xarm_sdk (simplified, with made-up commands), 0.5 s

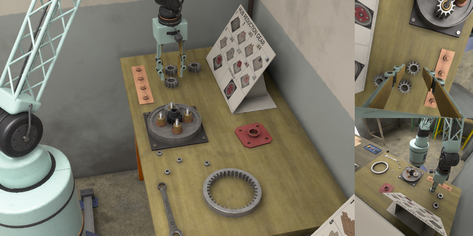R 475 -567 865, 0 0 -100, -12 99 0, 65. Camera -1043 -289 1938, 74 -15 -65, -21 -98 -1
arm.set_servo_cartesian([475.1, -566.6, 865.0, 179.8, -0.2, -173.2])
arm.set_gripper_position(313)

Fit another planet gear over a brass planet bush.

arm.set_servo_cartesian([475.2, -567.0, 837.9, 179.9, -0.1, -173.3])
